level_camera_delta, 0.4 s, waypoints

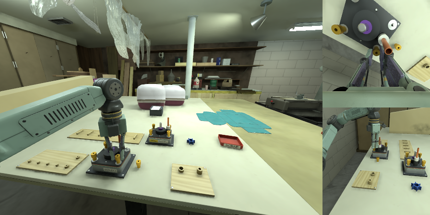R -168 284 345, 0 100 -1, 91 1 40, 18. Base. Camera 374, 0 28 96, 100 0 0

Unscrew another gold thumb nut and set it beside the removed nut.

R501499501501538500515 B499500500
